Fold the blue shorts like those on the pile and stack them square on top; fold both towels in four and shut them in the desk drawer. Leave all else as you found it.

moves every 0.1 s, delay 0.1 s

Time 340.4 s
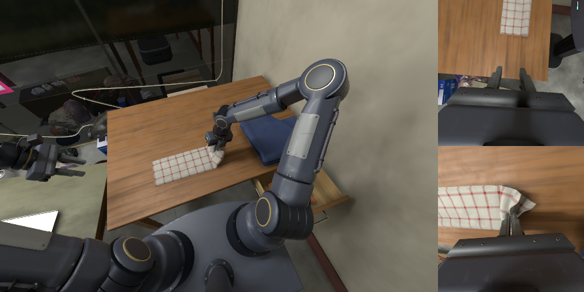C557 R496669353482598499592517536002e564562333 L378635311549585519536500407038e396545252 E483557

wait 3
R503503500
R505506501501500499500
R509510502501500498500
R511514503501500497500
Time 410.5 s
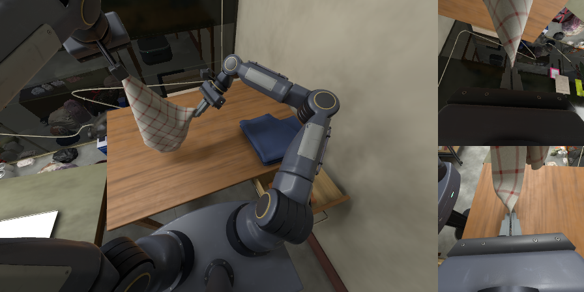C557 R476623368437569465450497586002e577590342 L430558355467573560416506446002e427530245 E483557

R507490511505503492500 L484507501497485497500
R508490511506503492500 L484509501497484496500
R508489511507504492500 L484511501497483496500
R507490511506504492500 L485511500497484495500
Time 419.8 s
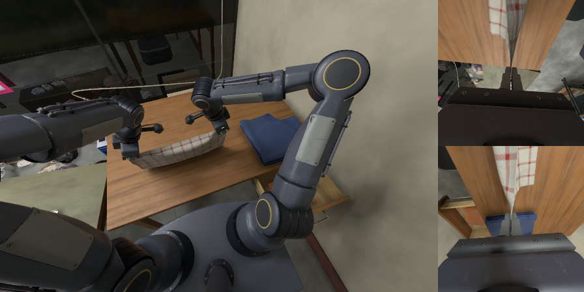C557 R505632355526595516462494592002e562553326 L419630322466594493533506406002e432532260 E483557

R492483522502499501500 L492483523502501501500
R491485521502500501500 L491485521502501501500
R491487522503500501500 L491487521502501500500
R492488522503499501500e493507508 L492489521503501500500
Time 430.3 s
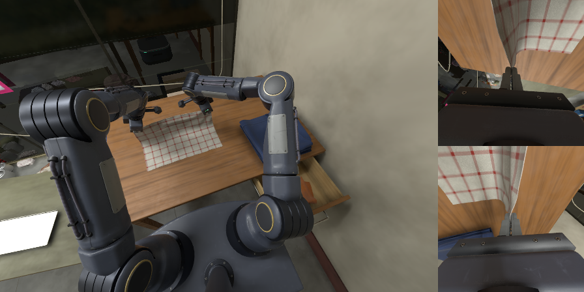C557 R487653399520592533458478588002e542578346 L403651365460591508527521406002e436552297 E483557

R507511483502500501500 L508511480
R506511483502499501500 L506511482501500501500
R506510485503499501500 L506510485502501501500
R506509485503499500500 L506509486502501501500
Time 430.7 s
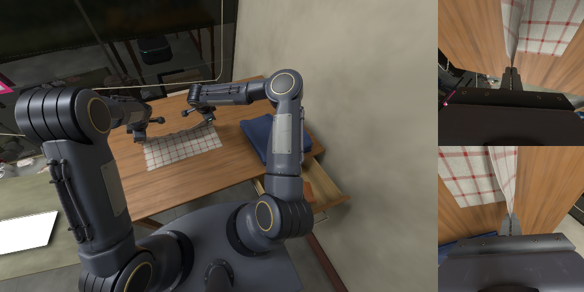C557 R490658392518591536457474587002e547575344 L406656357458590510527523406002e440549294 E483557

R505509486504499500500 L506509486502501501500
R505510486504499501500e506500500 L505510485502501502500
R506510486504499501500e507501500 L505510486502501502500
R506510486504498501500 L506511486502501501500
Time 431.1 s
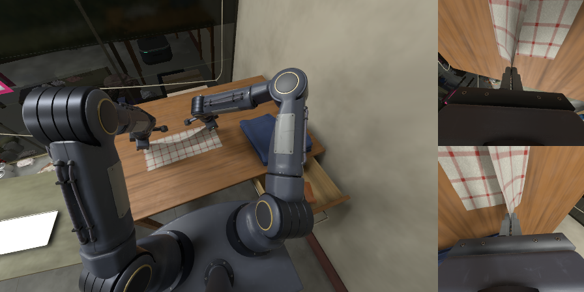C557 R493663387517590541456469585002e550574344 L408661351456589514525527407002e444548294 E483557

R505510486504498501500 L506511486502501501500
R505511486503499501500 L505511485502501501500
R505512486503499501500 L506512485502501501500
R505511487504499501500 L505512486502501501500
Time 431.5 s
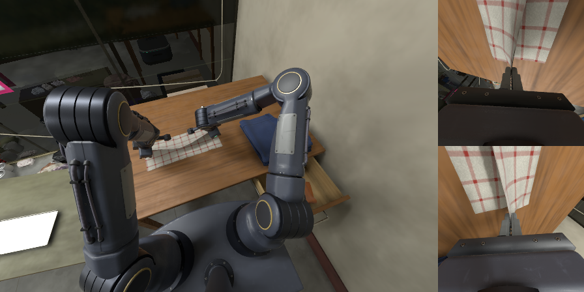C557 R495668381514587546455464582002e551574343 L410666346455588517523529407002e450549294 E483557

R505510487504499502500 L505512486
R505510487503499502500 L506512485502501501500
R505509487503498501500 L506512485503501501500
R505509486504498501500 L506512485503501501500
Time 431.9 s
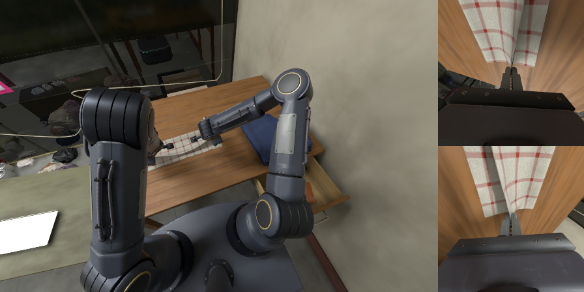C557 R497672376512585551455459579002e552574343 L413671340454587520521533408002e459551295 E483557

R504509487504499501500e502507504 L505512485502501501500
R503507490 L504509487502501500500
R502504493502500501500 L503505491502500500500
R501501495 L501502495
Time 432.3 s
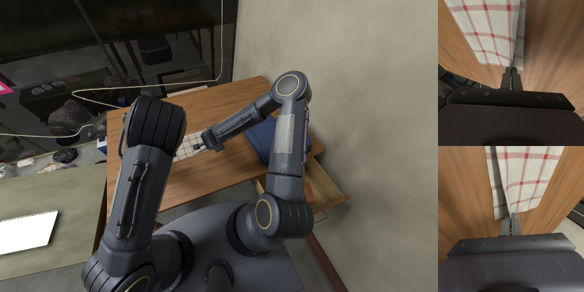C557 R499676371510583555454455577002e552577345 L415676334454586524520536409002e472557297 E483557

hold
hold
hold
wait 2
R500499499500499500510 L500500499500500500510
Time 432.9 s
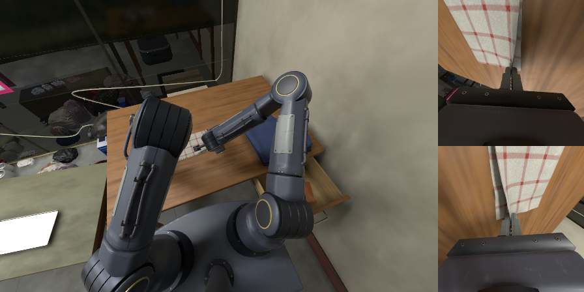C557 R499676370509583555454454576002e553577345 L415676334454585524520536409002e475558297 E483557

R500499499500499500505 L500500499500500500505
R500499499500500500509 L500499499500500500509
R500498499 L500498499
R500497499500500500508 L500498499500501500511
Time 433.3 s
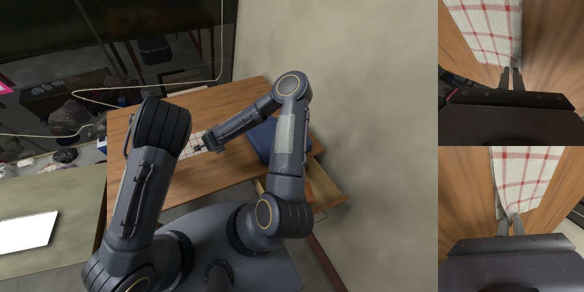C557 R499676370509583555454454576012e553577345 L415676334454586524520536409004e474558297 E483557

R500497498 L500498498
R500497498 L500497498501500500509
R501496497 L500497498
R502495495500501500503 L501496496
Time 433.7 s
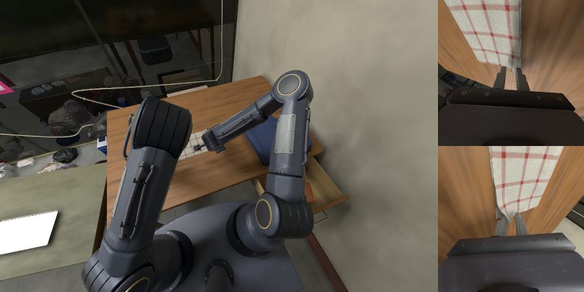C557 R499675370509583555454454576018e553576344 L415675333454585524519536409021e475558296 E483557

R503494492499501500500 L501495493499500499500
R504492489498501501500 L502493491499499498500
R505490486498501501500 L502492489499499497500
R506489485497502501500 L503491489499499497503
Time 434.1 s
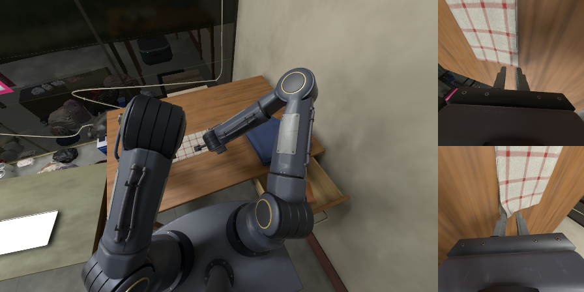C557 R501673366509584553455455578021e555573343 L416673331455587523521535409021e473554294 E483557

R505489486496502501500 L502491489499499497500
R504489488496502501503 L502491488499499496500
R504490490496502501500 L502491489499499496500
R502491493496503501504 L502491491499499495500
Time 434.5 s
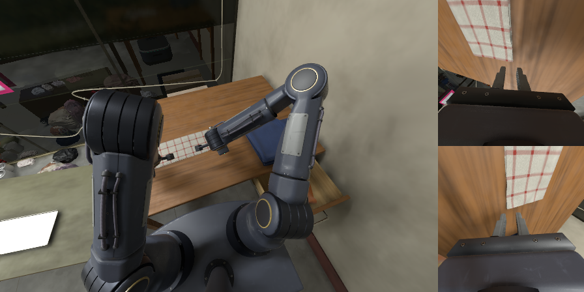C557 R503668361509587548458459581021e558568339 L417669326460589521524532408024e466548289 E483557

R500491497496504502500 L501491493499499494500
R497491499495506502500e505499498 L499492494499499493500
R495491499495508503500 L498492494499498492500
R493492500494511503506 L498491493500497490503
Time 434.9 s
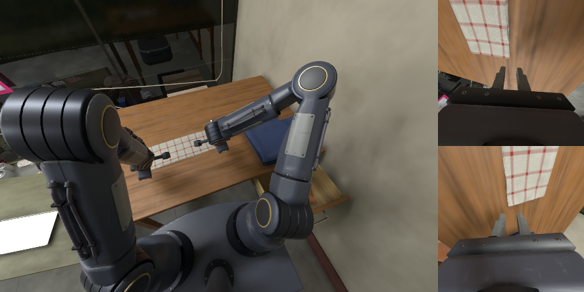C557 R503664360510590542466464587025e560566337 L418666323468593519528529408024e453541283 E483557

R491492500493513503500 L498490494500497488500
R489491500493515504503 L497490494500497486504
R488492501494516505500 L497491495500497486500
R487492501494517505504 L497491495501497486500
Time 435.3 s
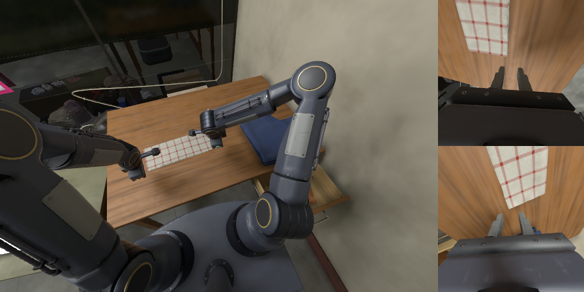C557 R499661360512595530486471595034e559566337 L417662321485597518537523410028e431537273 E483557

R486493501494517505500 L498492495501497485500
R486493500495517505503 L498493494502497485500
R486495500495517505500e495507506 L498493495502497486500
R486496501496516505503e495508506 L499494496502497486500
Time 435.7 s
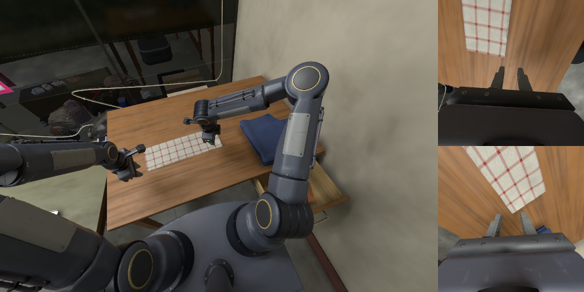C557 R493658361511598519513480597041e557567339 L416659319505598520545516412028e414538262 E483557

R487497501497515504500 L500496496502497487500
R486498500497514504503 L500498496503498488500
R485499500497514503500 L501499496504498489500
R485500500498514503503 L503500496504497489500
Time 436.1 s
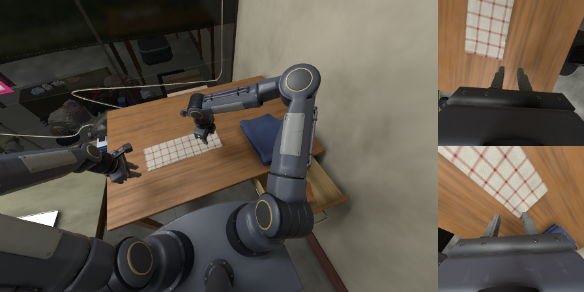C557 R487657362508599511536487592047e553569341 L416657318523594524551510415028e406540256 E483557

R484502500498514503500 L505500496504497489500
R483503500499515502504 L506501497504497489500
R481504499499515502500 L508501498505497489500
R480504499499515503504e485510506 L509501498506497488500
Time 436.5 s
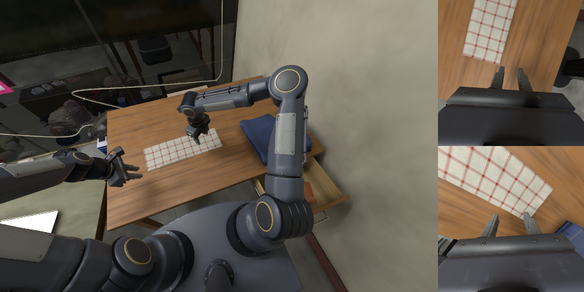C557 R479658362507600507556490582054e547571343 L418658317536588531556506418028e400543252 E483557

R480504500499515503500 L509501498506497488500
R479505500499516503503 L510501498506496489500
R479506499499515503500 L510501498506496490500
R479506499499515502503 L511501499506497490500
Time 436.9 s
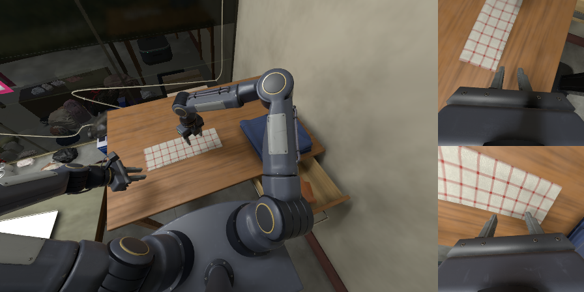C557 R470661362504600504574494567061e541575345 L422658316548577541562503421028e392548248 E483557

R480505499499514502500 L510501499506497490500e483515495
R481505499500513502503 L510501499506497491500e483516494
R483505500500512502500 L510501499505497493500e483518492
R484505499500511502500 L510501499505498493500e484519491
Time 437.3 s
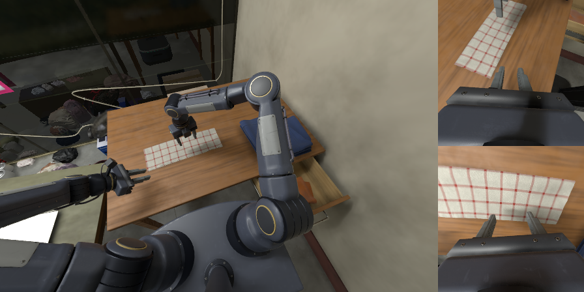C557 R461664362502600502586497551067e533578345 L426659316556566550565501424028e385554244 E483557

R487504499500509502500 L508501500505498494500e486518492
R490504499500508502503 L507500500504498495500e488515493
R492503500500506501500 L506499499503498496500e490512494
R494501500500504501500 L505500499e493509496
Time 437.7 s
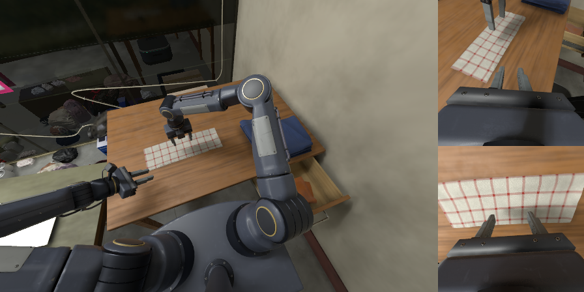C557 R455666362500600501592499539070e528580345 L429659317560558555568500427028e379562241 E483557

R497500499 L503500500501500499500e496506499
L502500500
hold
hold
L501499499
